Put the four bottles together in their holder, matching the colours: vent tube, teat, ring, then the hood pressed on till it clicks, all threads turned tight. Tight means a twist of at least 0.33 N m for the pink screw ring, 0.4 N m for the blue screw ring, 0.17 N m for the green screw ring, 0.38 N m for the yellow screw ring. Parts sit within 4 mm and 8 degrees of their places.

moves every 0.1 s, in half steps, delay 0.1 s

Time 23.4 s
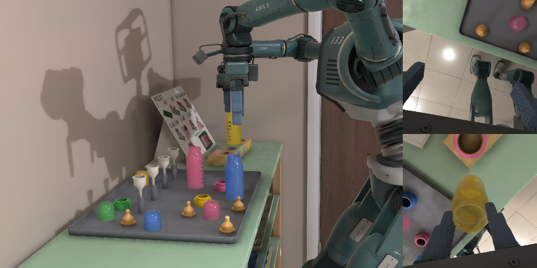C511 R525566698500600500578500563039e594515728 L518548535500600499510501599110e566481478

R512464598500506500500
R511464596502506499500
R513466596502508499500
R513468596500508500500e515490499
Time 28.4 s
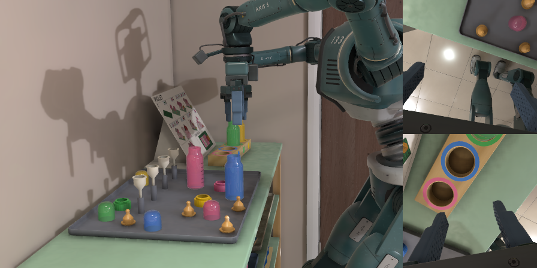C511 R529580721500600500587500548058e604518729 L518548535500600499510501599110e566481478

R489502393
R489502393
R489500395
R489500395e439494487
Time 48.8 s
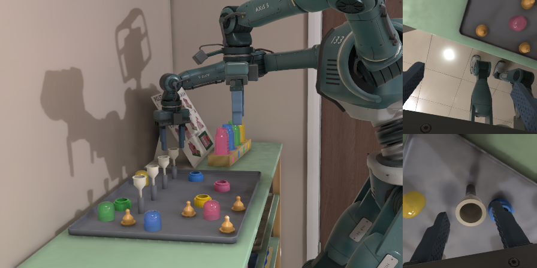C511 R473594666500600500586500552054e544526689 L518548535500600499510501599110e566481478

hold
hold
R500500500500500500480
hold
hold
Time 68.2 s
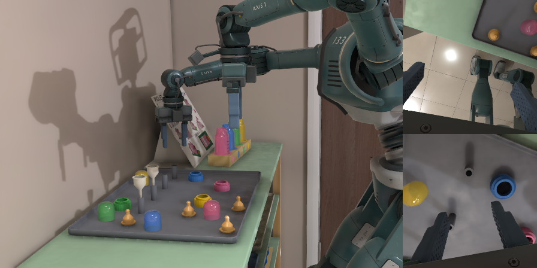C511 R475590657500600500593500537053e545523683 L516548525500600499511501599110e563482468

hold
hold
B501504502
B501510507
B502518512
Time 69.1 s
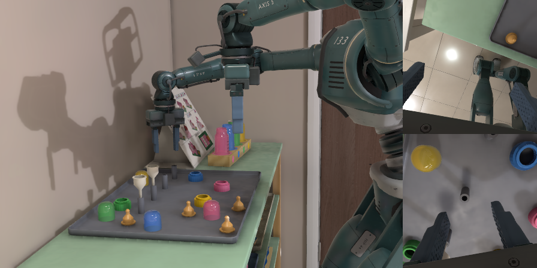C511 R469589638500600500591500541053e538523669 L516548508500600499506501600110e566482455

B504531520
B504529518
B504524515
B503518512
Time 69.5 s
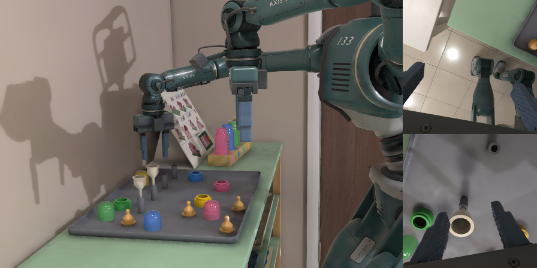C511 R462589616500600500588500547053e530523651 L518548489500600499500501600110e571482439

B501512508
hold
hold
hold
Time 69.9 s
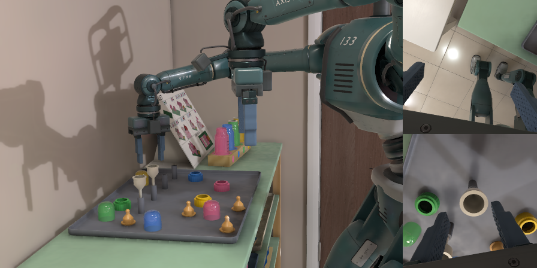C511 R461589608500600500588500548053e527523643 L519548482500600500498500600110e573482432

hold
hold
R503510503
R505520507
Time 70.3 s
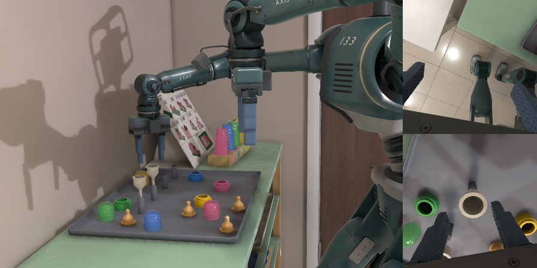C511 R461590609500600500588500548053e527523643 L519548483500600499498501600110e573482432

R504522505
R503518501
R500510500
hold
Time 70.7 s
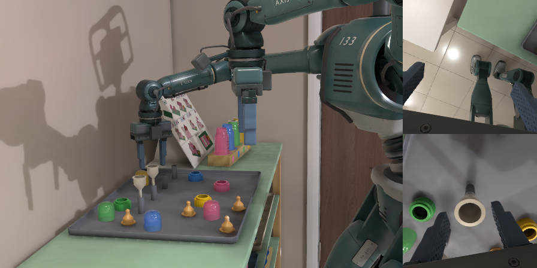C511 R462594610500600500588500548053e527525644 L519548483500600499498501600110e573482432

hold
hold
R500500500500500500480
hold
hold
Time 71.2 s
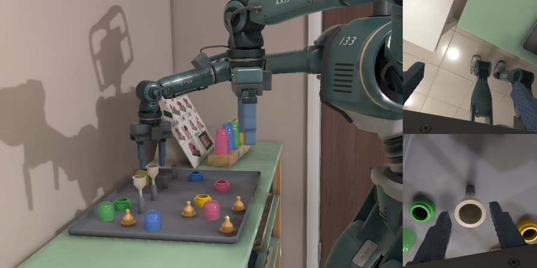C511 R462594610500600500588500548045e527525644 L519548483500600499498501600110e573482432

hold
hold
hold
R500486500500500500497
R500462500
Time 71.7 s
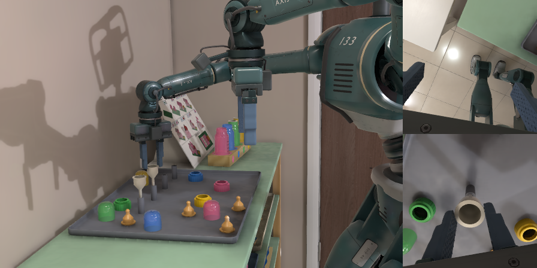C511 R462594610500600500588500548036e527525644 L519548483500600499498501600110e573482432

R503434503
R506412510
R517416532
R530436561
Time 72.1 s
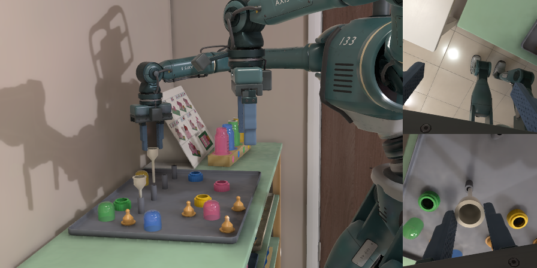C511 R463578612500600500588500548035e528519646 L519548483500600499498501600110e573482432

R541460583499502498500
R546474592
R546480592500502500500
R546482592
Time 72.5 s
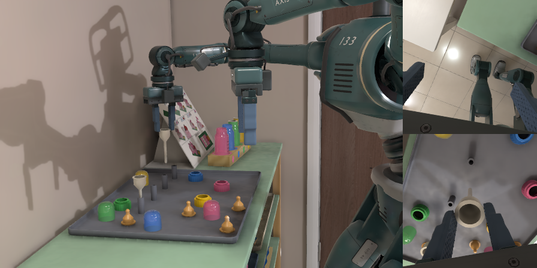C511 R471570630500600500588500547035e538515660 L519548483500600499498501600110e573482432

R545482594502502499500
R544482592
R546482592499502498500
R546482592499502498500
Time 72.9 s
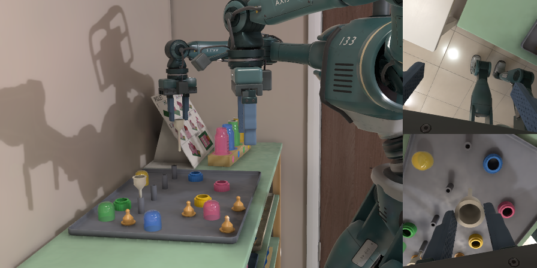C511 R481566650500600500589500546035e551514672 L519548483500600499498501600110e573482432

R546482592
R546482592500502500500
R544482592
R545482594502502499500
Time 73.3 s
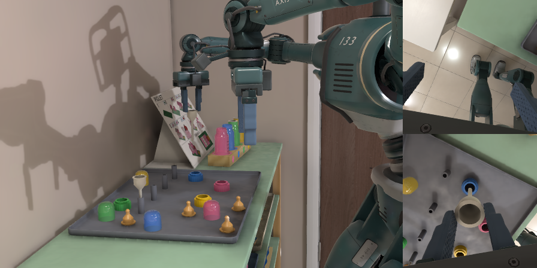C511 R491562671500600500589500545035e564514680 L519548483500600499498501600110e573482432

R546482592502502499500
R547482593
R546482592500502500500
R546484592
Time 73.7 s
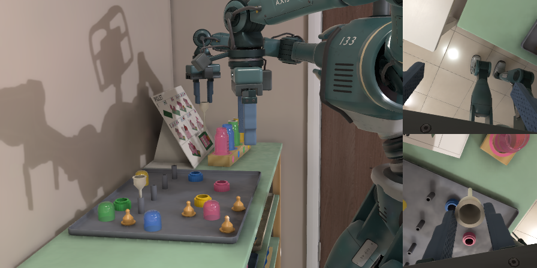C511 R501558691500600500590500544035e574515684 L519548483500600499498501600110e573482432

R544488592
R547492593502502499500
R547496593
R547498593500502500500
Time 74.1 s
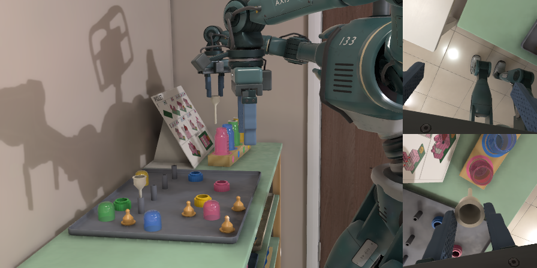C511 R511555712500600500590500543035e579515686 L519548483500600499498501600110e573482432

R543500589e495492498
R540500581e488488496
R531504563502502499500
R516512537
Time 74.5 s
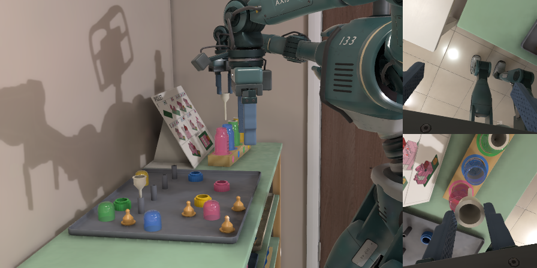C511 R520555731500600499591500542035e579514685 L519548483500600499498501600110e573481432

R506512517
R502506506
hold
hold
R496528501
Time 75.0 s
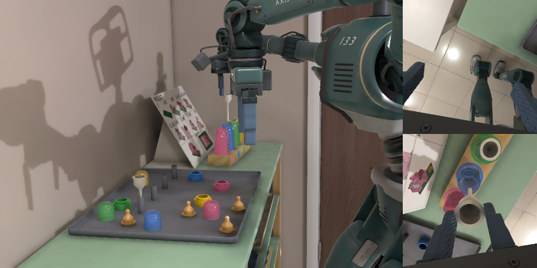C511 R521557734500600500591500541035e577514685 L519548483500600499498501600110e573482432

R494556500
R498580501
R498590501
R500584500
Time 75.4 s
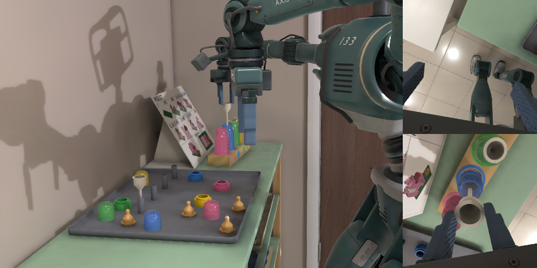C511 R521568734500600500591500541035e578517685 L519548483500600499498501600110e573482432

R500568500
R500548500
R500532500
R500518500
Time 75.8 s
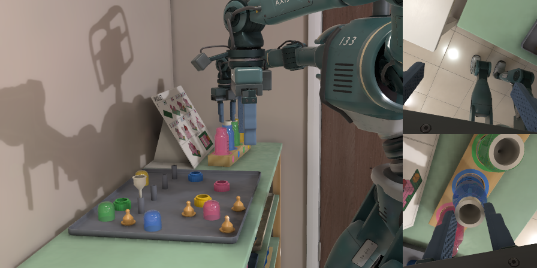C511 R521583734500600500591500541035e577520685 L519548483500600499498501600110e573482432

hold
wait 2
R500500500
R500498500500500500519
hold
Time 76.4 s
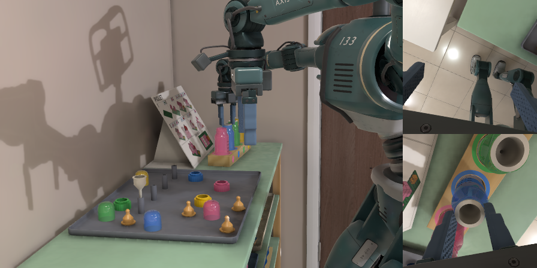C511 R521585734500600500591500541035e577521685 L519548483500600499498501600110e573482432

hold
hold
R497496499
R494478490
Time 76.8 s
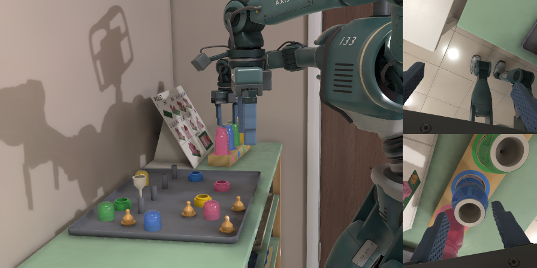C511 R521585734500600500591500541054e577521685 L519548483500600499498501600110e573482432

R487464473
R476470443
R464486417
R457496405
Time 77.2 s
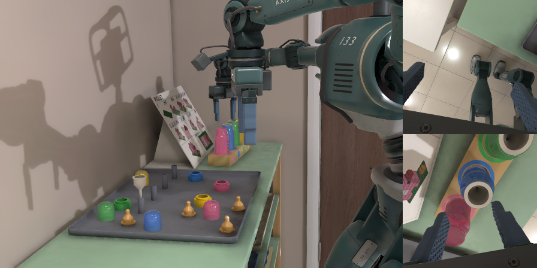C511 R518580727500600500591500541054e580519686 L519548483500600499498501600110e573482432

R456500403
R456502401498498501500
R456502403
R456504403e474494495 Le500500500
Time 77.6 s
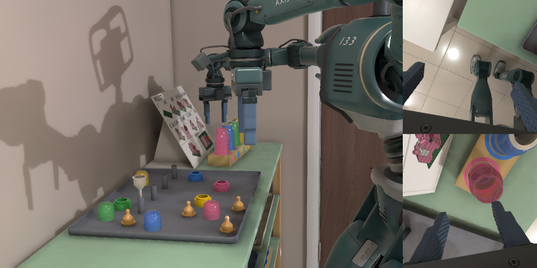C511 R509579706500600500591500542054e581519686 L519548483500600499498501600110e573482432

R456506403
R457504405
R457506405
R456506403500498500500
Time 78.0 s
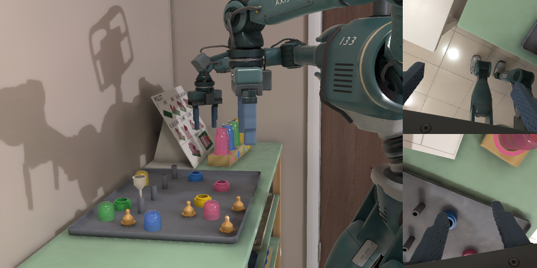C511 R499580685500600500591500542054e574518684 L519548483500600499498501600110e573482432

R456506401
R456508403
R456508403e441496474
R456506403e440494467
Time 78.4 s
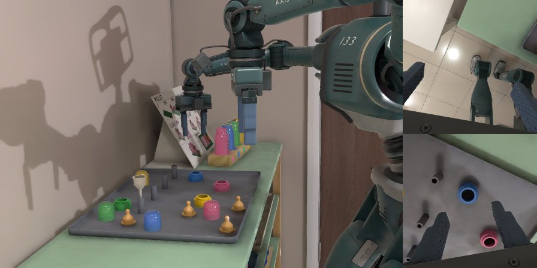C511 R490582663500600501590500543054e563519680 L519548483500600499498501600110e573482432

R456504403
R456506403
R457506405
R456508403
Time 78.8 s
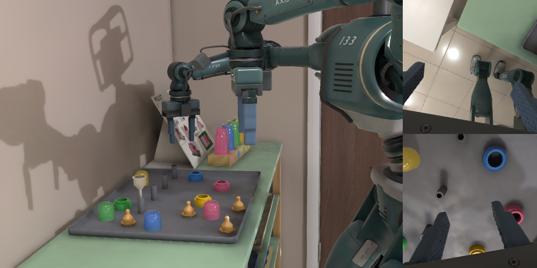C511 R481583642500600500590499543054e549519671 L519548483500600499498501600110e573481432

R456506403498498501500
R456506403
R458506403
R458506403
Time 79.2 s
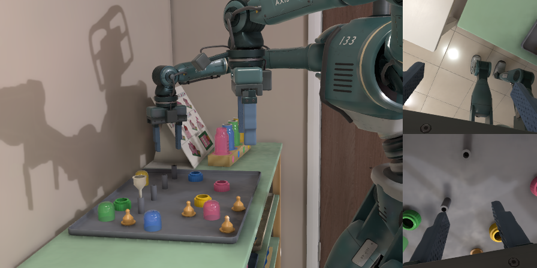C511 R471585620500600500590500543054e536520658 L519548483500600499498501600110e573481432

R456506403
R457506405
R457506405501498502500
R460506413
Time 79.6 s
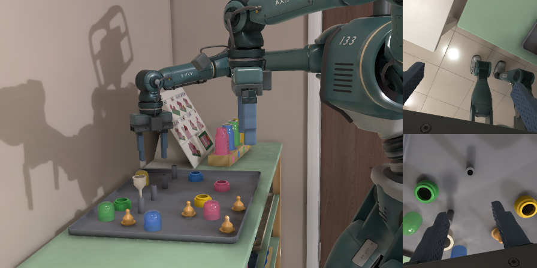C511 R462586599501600500590500543054e525522639 L519548483500600499498501600110e573481432

R465506421
R478512448
R489516472
R495510491
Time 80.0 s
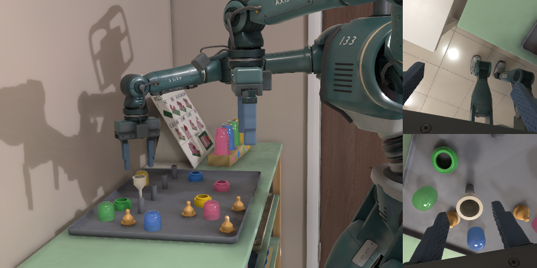C511 R455588582500600500590500544054e520524619 L519548483500600499498501600110e573481432

R497502499
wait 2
R500500500
R500502500
R503510503
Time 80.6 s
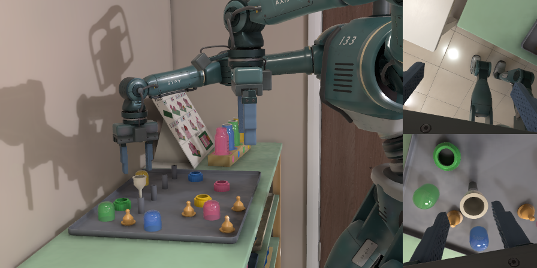C511 R455589581500600500590500544054e520525617 L519548483500600499498501600110e573481432

R506518504
R506522504
R503520503
R503512501
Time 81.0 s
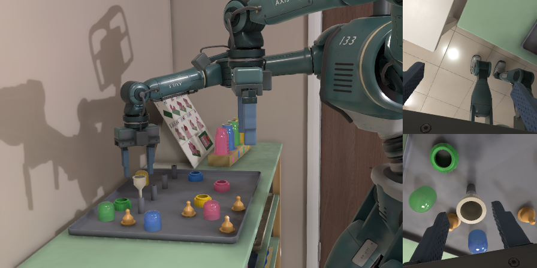C511 R456593582500600500590500544054e520526618 L519548483500600499498501600110e573481432

R500504500
hold
hold
R500500500500500500479
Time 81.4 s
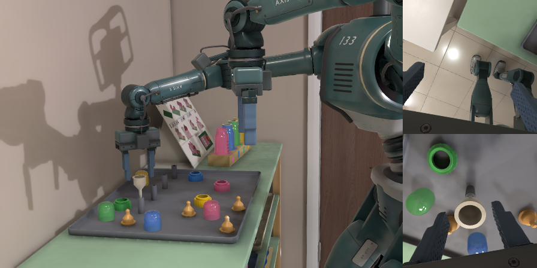C511 R456594582500600500590500544054e520527618 L519548483500600499498501600110e573481432

hold
hold
hold
hold
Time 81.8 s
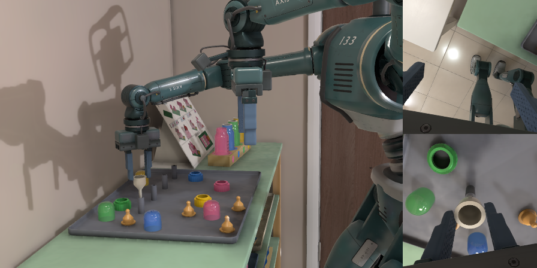C511 R456594582500600500590500544037e520527618 L519548483500600499498501600110e573481432

hold
R500494500500500500497
R500472500
R500448500
R503424507
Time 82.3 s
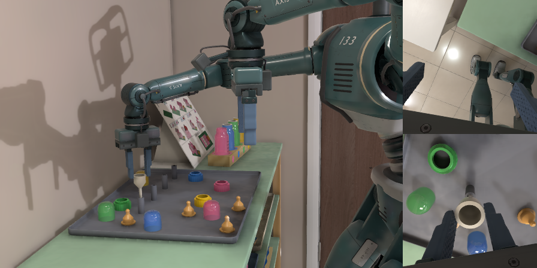C511 R456592582500600500590500544036e520526619 L519548483500600499498501600110e573481432

R508412521
R519428549
R528454577499500498500e521468582
R532472595
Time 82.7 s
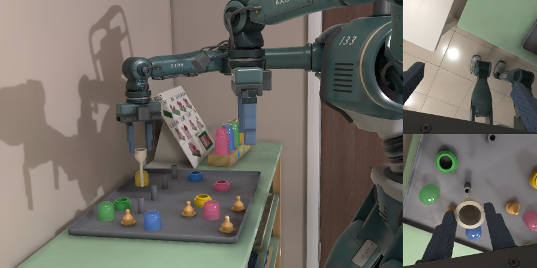C511 R458575587499600500590500544036e521517627 L519548483500600499498501600110e573481432

R536482598
R535488596
R534488598
R533486597500502500500
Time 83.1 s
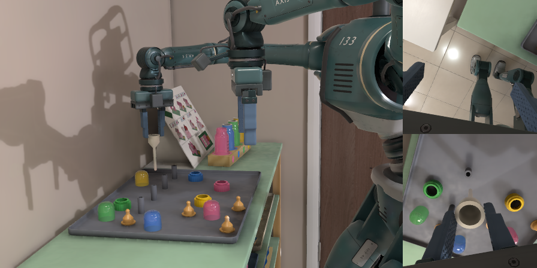C511 R465570608500600500590500544036e529514647 L519548483500600499498501600110e573482432

R535486596
R535486596
R536486598
R536488598
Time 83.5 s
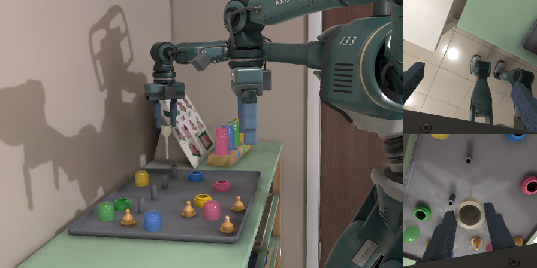C511 R472567630499600500590501543036e540513663 L519548483500600499498501600110e573482432

R534488598
R534486598
R535486596
R535486596
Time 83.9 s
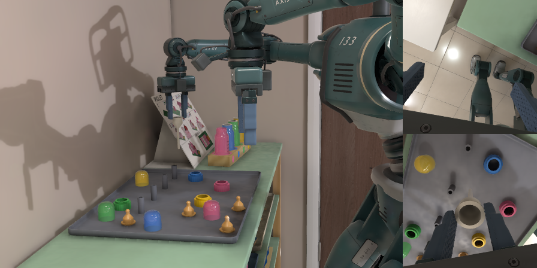C511 R479564652500600500590500543036e552513673 L519548483500600499498501600110e573482432

R536486598e544492526
R533488597502502499500
R533486597
R535486596
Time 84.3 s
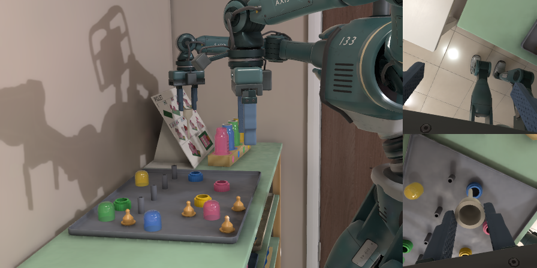C511 R487561673500600500590500543036e562513679 L519548483500600499498501600110e573482432

R535486596
R533488590
R528490579
R521492560
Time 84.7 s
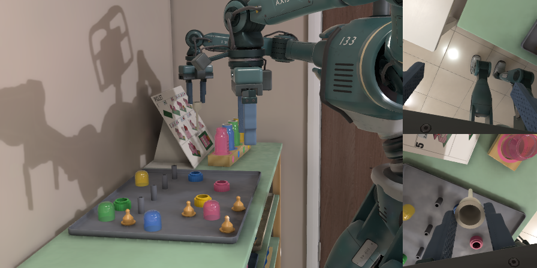C511 R494558694500600500590500543036e568513682 L519548483500600499498501600110e573482432

R513494540
R507498519
R502500506
hold
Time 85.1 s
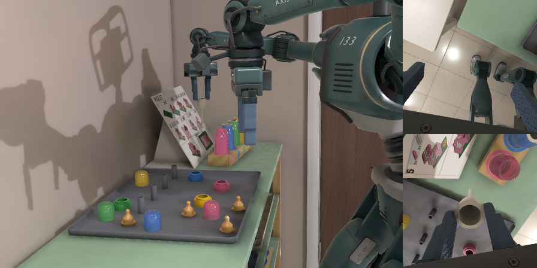C511 R497557703500600500590500543036e569513682 L519548483500600499498501600110e573482432

hold
B499499500
B492494500
B479487500
B468480500
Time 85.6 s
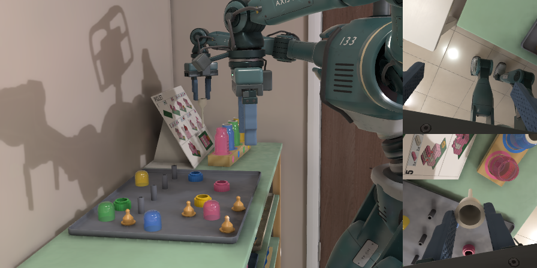C511 R498557704500600501590500543036e570513683 L519549483500600500498500600110e574482433

R505498502 B463476500
B467478500
B478486500
hold
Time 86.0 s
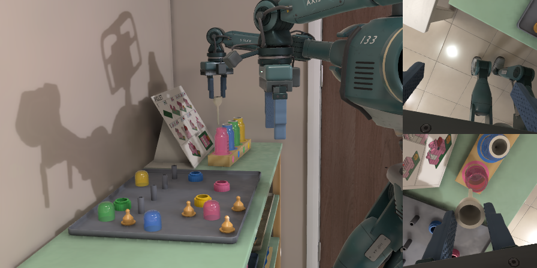C511 R513557714500600500590500543036e584513693 L535548494500600499498501600110e589482443

hold
R497500497499500498500
hold
hold
